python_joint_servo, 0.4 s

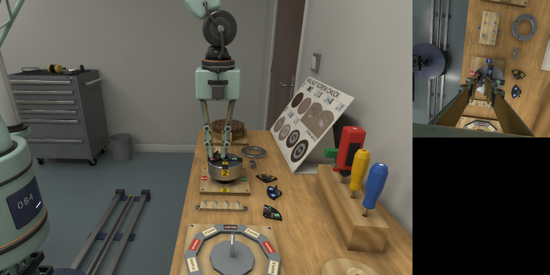R joints -6 34 112 0 35 -84, 730 68 104, 0 0 -100, 100 0 0, 23. Torso joints 153. Camera 730 -645 432, -4 93 -38, 100 5 0
arm.servo_j([-0.098, 0.590, 1.948, -0.003, 0.602, -1.471])
arm.gripper.move(0.023)
torso.move(0.153)

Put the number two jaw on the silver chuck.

arm.servo_j([-0.098, 0.577, 1.896, -0.003, 0.666, -1.583])
arm.gripper.move(0.036)
